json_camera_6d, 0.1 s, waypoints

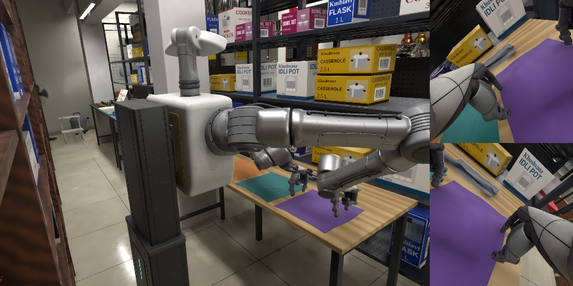R 477 252 1027, 7 96 28, 84 -21 51, 31, tips 13 18 134, 16 84 135, 7 47 80, -11 43 72. L 367 210 1194, 7 96 28, -84 21 -50, 32, tips 13 -18 134, 16 -84 135, 7 -47 80, -11 -43 72. Base. Camera 597, -6 -96 -28
{"right": {"position": [0.477, 0.252, 1.027], "rotation": [-0.543, -0.203, 0.815, 0.837, -0.207, 0.506], "gripper": 0.031, "thumb": [0.013, 0.018, 0.134], "index": [0.016, 0.084, 0.135], "middle": [0.007, 0.047, 0.080], "ring": [-0.011, 0.043, 0.072]}, "left": {"position": [0.367, 0.210, 1.194], "rotation": [0.542, 0.204, -0.815, -0.838, 0.208, -0.505], "gripper": 0.032, "thumb": [0.013, -0.018, 0.134], "index": [0.016, -0.084, 0.135], "middle": [0.007, -0.047, 0.080], "ring": [-0.011, -0.043, 0.072]}, "base": [0.000, 0.000, 0.000]}

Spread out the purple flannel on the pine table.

{"right": {"position": [0.479, 0.264, 1.030], "rotation": [-0.544, -0.209, 0.813, 0.836, -0.216, 0.504], "gripper": 0.032, "thumb": [0.013, 0.018, 0.134], "index": [0.016, 0.083, 0.136], "middle": [0.007, 0.047, 0.080], "ring": [-0.010, 0.043, 0.071]}, "left": {"position": [0.369, 0.221, 1.198], "rotation": [0.542, 0.206, -0.815, -0.837, 0.217, -0.502], "gripper": 0.031, "thumb": [0.013, -0.017, 0.134], "index": [0.016, -0.084, 0.135], "middle": [0.007, -0.047, 0.080], "ring": [-0.011, -0.043, 0.072]}, "base": [0.000, 0.000, 0.000]}
